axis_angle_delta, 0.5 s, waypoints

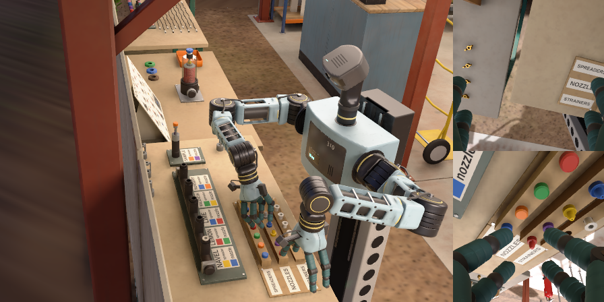R 387 76 1000, -16 39 -91, -91 -40 -1, 27, tips 19 -22 131, 19 22 131, -19 21 131, -19 -22 131. L 462 401 1126, 0 0 -100, 0 -100 0, 112, tips 19 66 131, 19 -66 131, -19 -66 131, -19 66 131. Base. Camera 1113 1166 2076, -40 -74 -54, -89 45 5

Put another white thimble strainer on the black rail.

right position: -11.3 0.3 -3.6; rotation: -0.01 0.04 1.00 15.5; thumb: 0.0 0.0 0.0; index: 0.0 0.0 0.0; middle: 0.0 -0.1 0.0; ring: 0.0 0.0 0.0
left position: 0.0 0.0 0.0; rotation: 0.69 -0.71 0.09 0.1
base: 0.0 0.0 0.0
